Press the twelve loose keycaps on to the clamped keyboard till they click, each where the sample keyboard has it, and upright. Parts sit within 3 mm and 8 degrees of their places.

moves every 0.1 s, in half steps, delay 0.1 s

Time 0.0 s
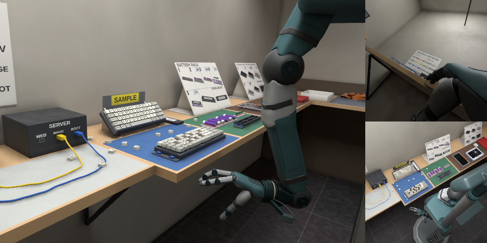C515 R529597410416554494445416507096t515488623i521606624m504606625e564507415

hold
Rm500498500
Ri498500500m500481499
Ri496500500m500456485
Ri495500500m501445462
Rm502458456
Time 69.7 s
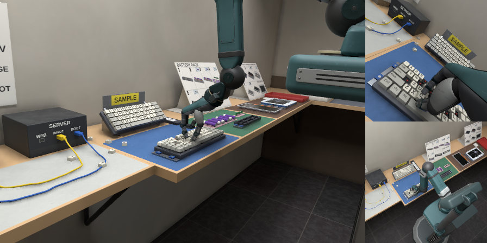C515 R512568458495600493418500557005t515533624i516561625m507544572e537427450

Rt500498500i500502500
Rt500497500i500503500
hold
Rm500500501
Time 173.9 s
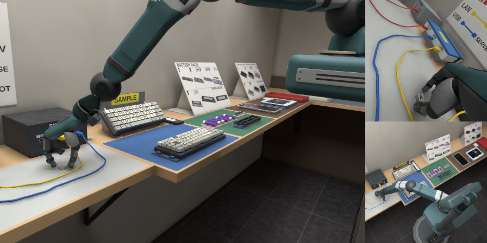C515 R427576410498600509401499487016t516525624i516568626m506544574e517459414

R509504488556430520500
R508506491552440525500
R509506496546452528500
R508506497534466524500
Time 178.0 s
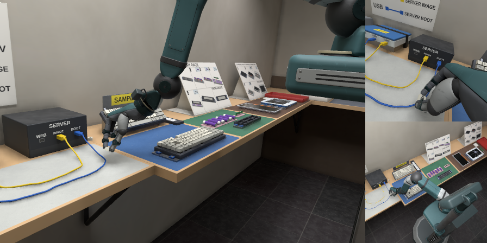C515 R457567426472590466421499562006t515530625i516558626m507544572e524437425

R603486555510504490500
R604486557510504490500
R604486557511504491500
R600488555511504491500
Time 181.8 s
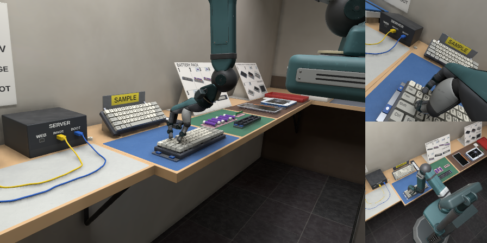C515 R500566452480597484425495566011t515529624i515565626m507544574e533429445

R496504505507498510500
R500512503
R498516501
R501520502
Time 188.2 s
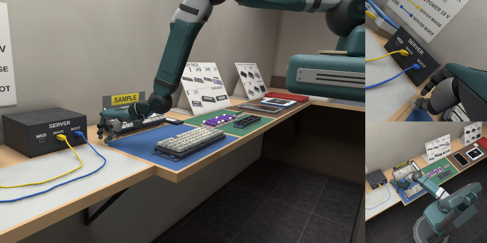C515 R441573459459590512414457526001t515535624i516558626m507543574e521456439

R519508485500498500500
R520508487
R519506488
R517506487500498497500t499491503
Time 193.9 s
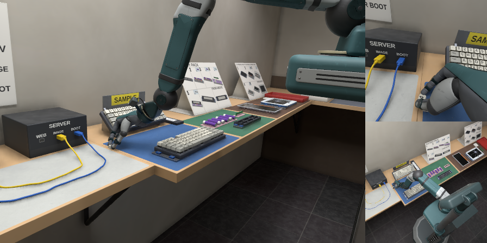C515 R449577454451581467444500583004t516532624i516559625m507543572e522452440

R506508501483518531500
R504504502492508516500
R501502502
R500502500501500502500
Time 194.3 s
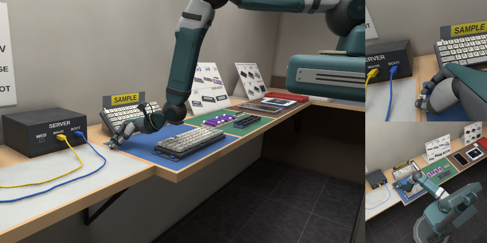C515 R449577454434567466454500589004t516532625i516559625m507543572e521459441

hold
hold
R500500500500500500500i500498500
R498498501502500499500t500501500i500499500
R497496500507492487500t500499500i500501500
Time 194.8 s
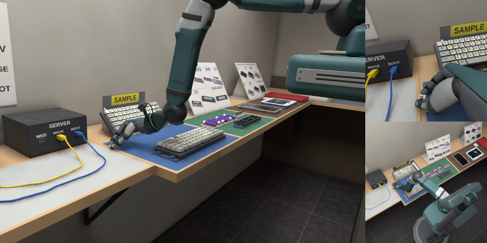C515 R449577454434567466454500589004t516532625i516559626m507543572e521459441

R494494499515484473500t500497500i500503500
R492492499526472462500t500495500i500505500
R490490497535458453500t499493500i499509500m500500501
R489490496542446453500t499495500i499507500
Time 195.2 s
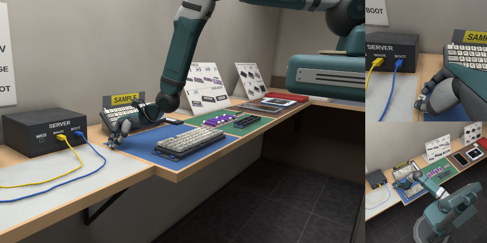C515 R449576454455584468440499580010t516528625i516563626m507543572e522454440

R491492494547436456500t499498500m500500502
R492494493550430464500
R493496490551426471500
R496500488553424480500
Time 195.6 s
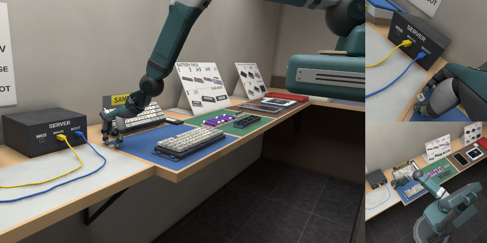C515 R449576454494599490409498542016t515525625i515569626m507543574e522448438

R499502488554424489500
R501502489558426496500
R506504488558430503500
R507506490556438510500
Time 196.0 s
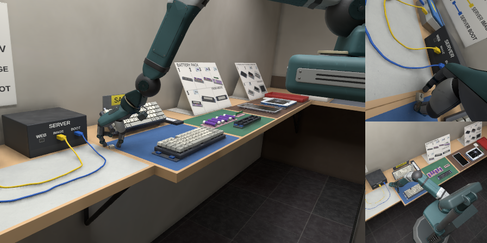C515 R449576453495595530401499487016t515525625i515569626m507543574e521448435

R508508491552450515500
R505508494539464515500
R503506498527478512500
R502504499513490507500
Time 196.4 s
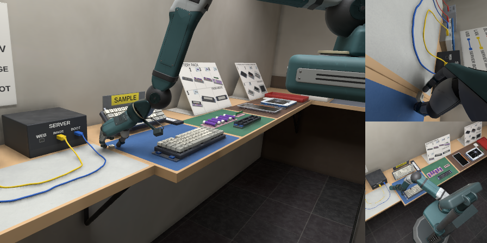C515 R449577452472579555411500455016t515525625i515569626m507543574e520450433

hold
R500500500500500500500
hold
Rt500507500i500493500
R502500499
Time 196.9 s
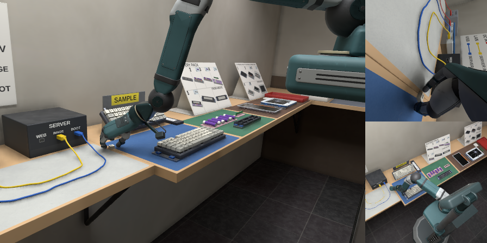C515 R449577452469576557412500453016t515525625i515569626m507543574e520452432

R503500498t501507500i501493500
R503500498t501506500i501493500
Rt501505500i501493500
Rt500501499i500497499
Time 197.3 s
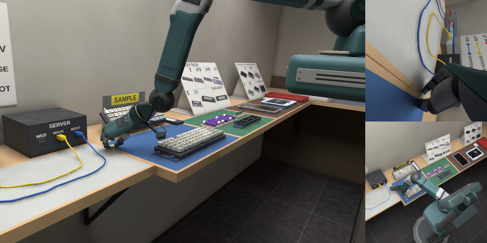C515 R450577452469576557412500453004t515533625i515561626m507543574e520452432

Rt500502499i500496498m500500499
Rm500500498
R500500500498502497500
R498500501488508494500
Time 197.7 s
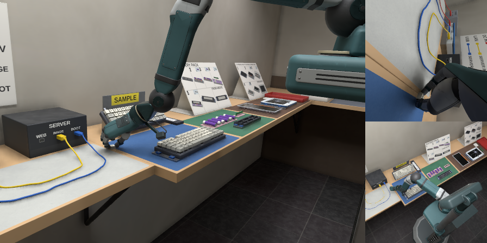C515 R450577452469576557412500453004t515532625i516560626m507543573e520452432

R495500504477518490500
R495498506463532485500
R495498506455542484500
R496500508453548488500
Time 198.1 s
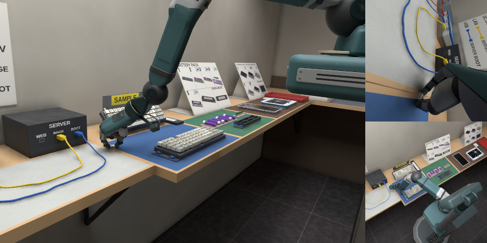C515 R449577452485589543405499469004t514532625i516560626m507543572e521449433

R496500508454552492500
R497502510458554497500
R499502508458554502500
R502502509459556506500
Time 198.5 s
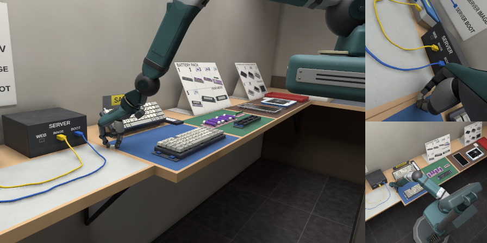C515 R449576453501599514400500507004t514532625i516559625m507543572e521448435

R502502509460556510500
R503504508464556515500
R505504506465554520500
R508504507464552522500
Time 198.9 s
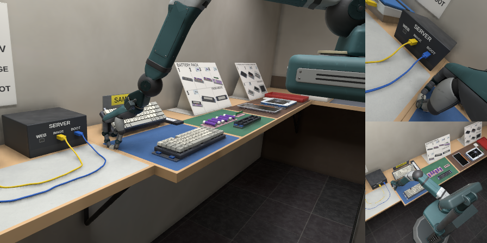C515 R449576453492599486412500547004t514532625i516560626m507543572e522448438

R506506505467548526500
R505506504474538522500
R507502502483524518500
R524482505493512508500
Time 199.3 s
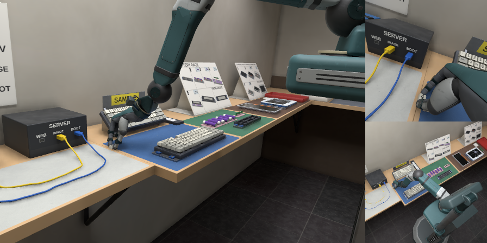C515 R450576453470591471431501573004t514533625i516560626m507543572e522449439

R544460509502502499500
R576452517510496493500
R601458523513492487500
R617466524515490483500
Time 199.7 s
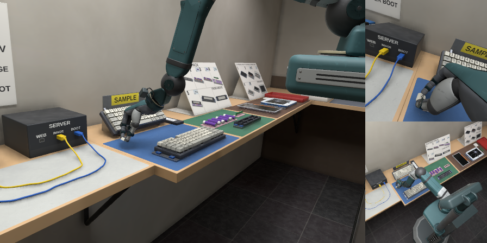C515 R462569456471592474432500573004t515532625i516560626m507543572e526441441

R622472525517490482500
R621476526515490483500
R615480525515490483500
R593490519513492487500
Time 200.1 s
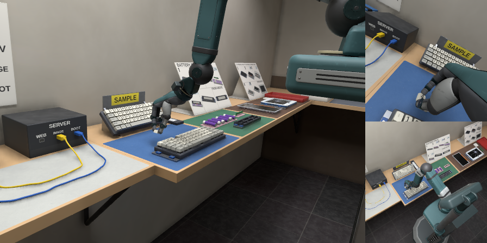C515 R485563461482597482428500569004t515532625i516560626m507543572e535428446

R567498515508494491500
R536502510505496494500
R514502505
hold
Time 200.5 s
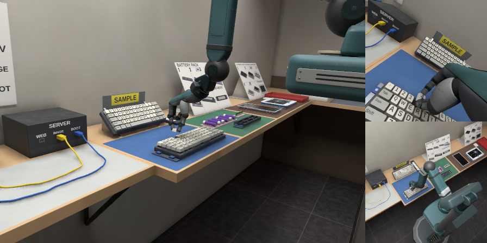C515 R500562465489599488425500566004t515532625i516560626m507543572e540424449

hold
R498512501
R497522502502498499500
R497524502
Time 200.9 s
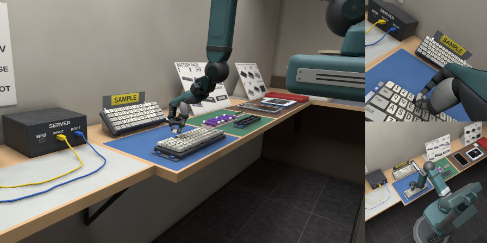C515 R500563465490599488425500566004t515532625i516560626m507543572e539424450

R498520501
R500512500
hold
hold
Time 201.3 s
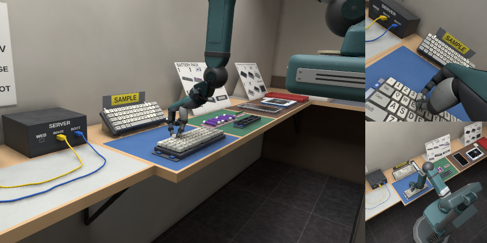C515 R500567465490599489424500565004t515532625i516560626m507543572e537428451

Ri500498500m500500499
Rt500501500i500499500
Rt500499500i500501500m500500501
Rt500496500i500503500m500500501
Rt500495500i500504500
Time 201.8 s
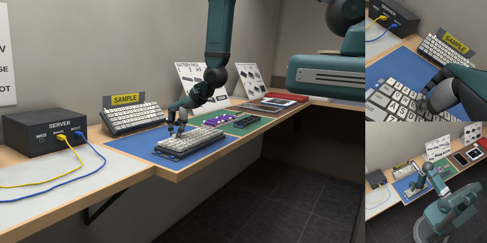C515 R500567465490599489424500565005t514532625i515560626m507543572e537428451

hold
hold
hold
hold
hold
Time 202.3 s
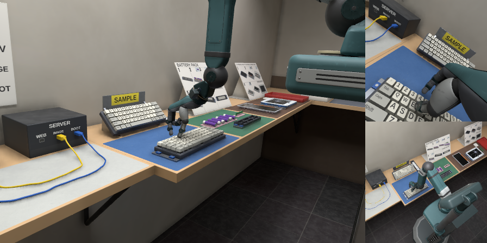C515 R500567465490599489424500565011t514527625i515564626m507543573e537428451

hold
R500496500
R500492500
R500492500t501501500
Rm500500501
hold
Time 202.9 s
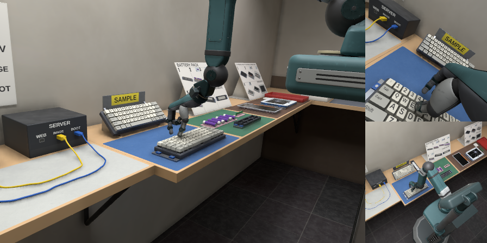C515 R500566465490599489424500565012t514527625i515564626m507543573e538427450

hold
R495496506506498508500t500501500m499500501
R489494511512498516500
R489498511512498516500
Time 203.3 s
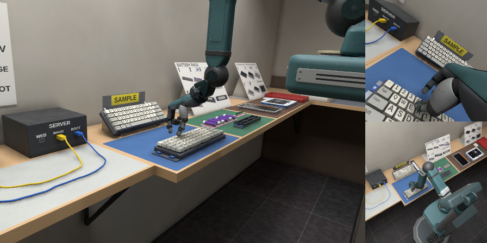C515 R499566466486599492424495565010t515529625i515564626m506543574e537428451

R492502506509498511500
R497508502
R498514501
R501518502
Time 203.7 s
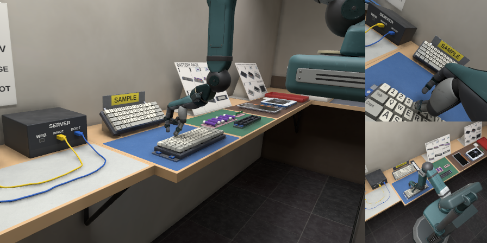C515 R497567467480598496424487563010t515529625i516564626m506543574e536431452

R501520502
R498520501t500499500
R497516502
R497498502
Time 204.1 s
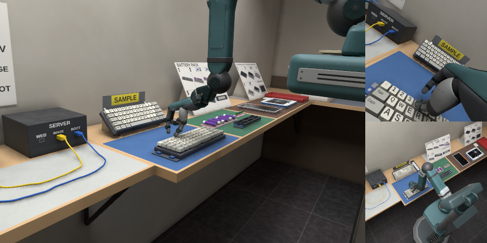C515 R498567467480598496424487563008t516531624i516564626m506543574e535432452

R497482502t499497501
R498480501
R502488499501500502500t500499500
hold
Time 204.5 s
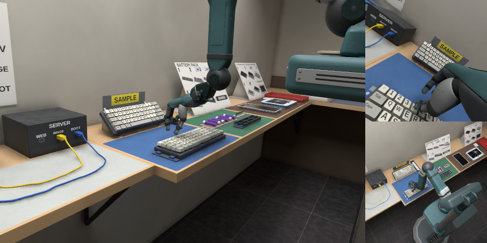C515 R497565468480598496424487563011t515528625i516564626m506543574e537430452

Rt500501500
R500494500499500498500t500496500i500505499
R506468505496502491500t500484500i500517499
R520442510489504483500t500480500i499521500
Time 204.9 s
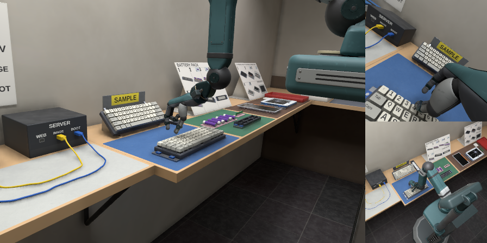C515 R497563468481598496424488564013t515527625i516566625m506543574e537429451

R553428520493506480500
R587428532501506482500i500507500
R605438538506504485500
R608450539510504487500
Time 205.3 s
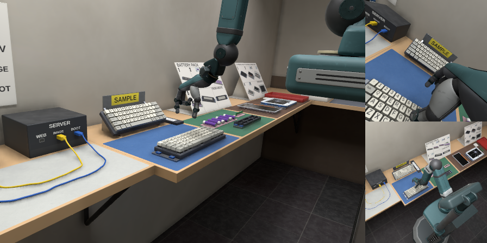C515 R511549473493600494426499567041t515509625i515585626m506543574e550412449

R590464532510504490500
R565474523507504492500
R537488515
hold
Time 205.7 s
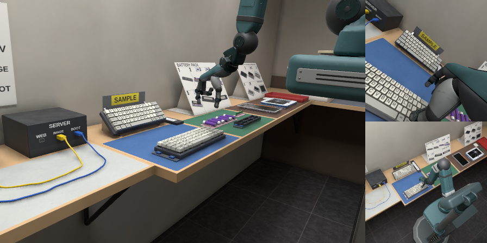C515 R527541478499600500427499569041t515508625i515585626m506543574e564403449

R504500505
hold
hold
hold
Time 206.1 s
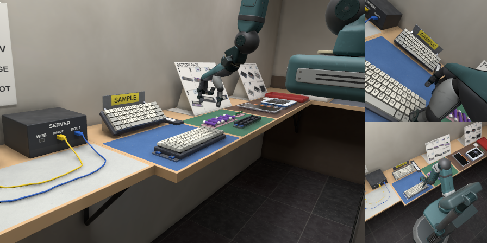C515 R528541479500600500428500569041t515508625i515585626m506543574e565402449

hold
hold
hold
hold
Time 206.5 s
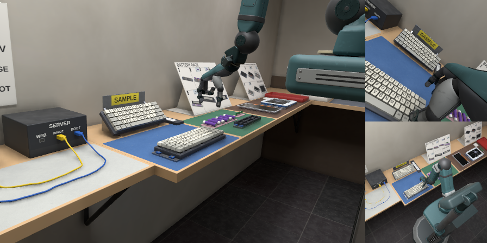C515 R528541479500600500428500569041t515508625i515585626m506543574e565402449

hold
hold
hold
hold
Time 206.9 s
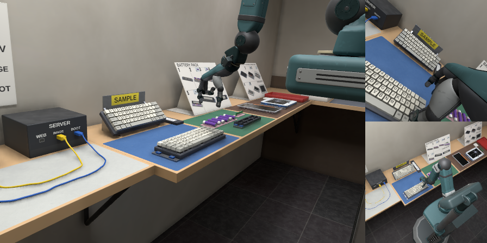C515 R528541479500600500428500569041t515508625i515585626m506543574e565402449

done
